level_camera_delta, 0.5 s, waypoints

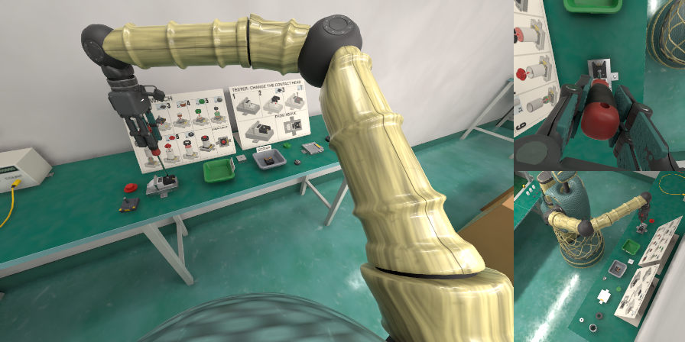R -340 277 475, -1 100 0, 1 0 -100, 31. Head -6 41. Camera 496, 0 66 75, 100 0 0

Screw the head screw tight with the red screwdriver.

R500500501500378500469 E501500
